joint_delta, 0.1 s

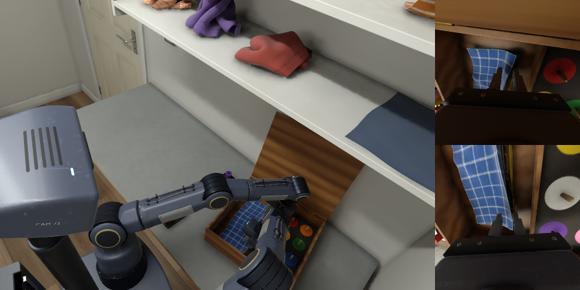R joints -20 54 2 81 -7 53 1, 500 27 844, -11 23 -97, 42 -87 -25, 23. L joints -18 80 -17 26 -14 90 43, 652 100 843, -11 23 -97, 44 -86 -25, 23. Torso joints 473. Base. Camera 77 -299 1835, 40 59 -70, 88 -47 10

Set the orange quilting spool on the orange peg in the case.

R500500500500500500500501 B500500500
